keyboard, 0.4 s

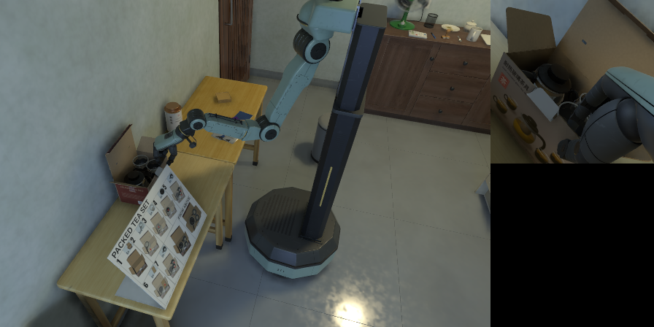R -322 1032 1093, -14 99 -2, -98 -14 -12, 4, tips 20 40 149, 21 73 151, 8 52 90, -13 48 79. Base. Camera 1881, 3 68 73, 100 -4 0

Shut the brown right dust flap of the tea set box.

> d4 w2 x2 index -1 0 -1
